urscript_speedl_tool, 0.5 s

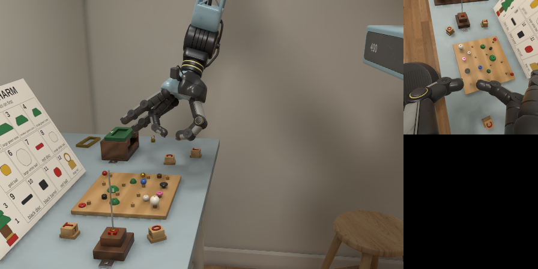R -80 328 982, -28 81 -51, -91 -5 42, 24, tips 0 -26 158, 30 125 157, 0 21 160, -30 125 157. Base. Camera 1261, 0 31 95, 100 0 0

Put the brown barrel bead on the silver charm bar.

speedl(in_tool([-0.026, 0.017, 0.039, 0.29, -0.25, -0.60]), a=5)
rq_move(218)
set_thumb([0.000, 0.000, -0.001])
set_index([0.000, -0.002, 0.002])
set_middle([0.000, -0.003, -0.001])
set_ring([0.000, -0.002, 0.002])
set_base([0.000, 0.000, 0.000])
